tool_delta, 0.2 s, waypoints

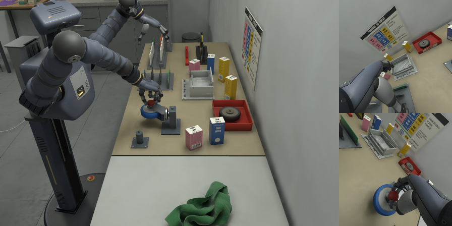R -107 682 1132, -1 100 0, 94 0 35, 26, tips 15 27 124, 24 67 125, 6 67 125, -10 42 56, -22 42 51. L -94 496 1375, 0 100 0, -99 0 -16, 96, tips 15 19 119, 21 -113 120, 4 -113 122, -13 -113 118, -28 -110 98. Base. Camera 801, -2 55 84, 100 3 0

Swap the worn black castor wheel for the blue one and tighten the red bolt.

R499501500499499551485t501520494i498491498m500491496r500500500l500500500 L499500501t500500501i500500500m500501500r500500500l500500500 B500500500
